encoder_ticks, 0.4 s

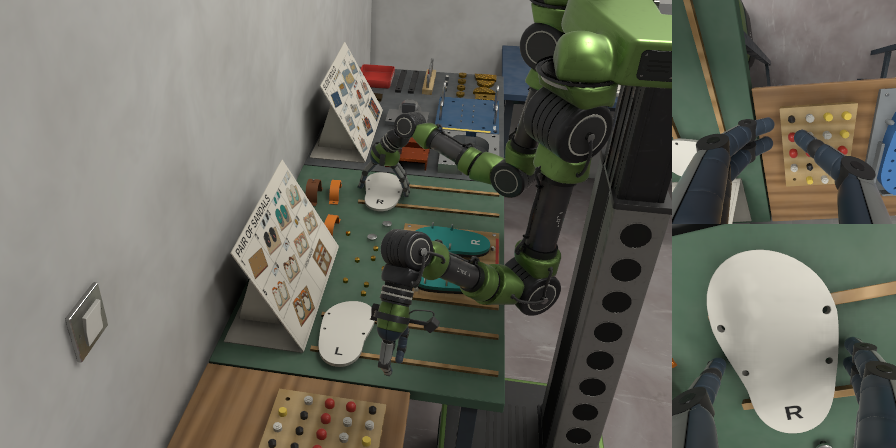R joints 29 1 103 16 -66 154, 490 -411 23, 0 0 -100, -100 8 0, 126, tips 0 -74 145, 12 73 147, -12 73 147. L joints 32 -3 130 -29 -96 -143, 358 460 152, 0 0 -100, 16 99 0, 22, tips 0 20 145, 12 -19 147, -12 -19 147. Torso joints 638. Base. Camera 270 1446 1139, 16 -81 -56, -98 -19 0
2373,2055,3215,2235,1293,3806,126,0,-74,145,12,73,147,-12,73,147,2418,2011,3523,1719,954,423,22,0,20,145,12,-19,147,-12,-19,147,638,0,0,2048

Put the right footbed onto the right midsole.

2373,2056,3215,2235,1293,3806,114,0,-65,146,12,65,147,-12,65,147,2418,2011,3523,1719,954,423,22,0,20,146,12,-19,147,-12,-19,147,638,0,0,2048
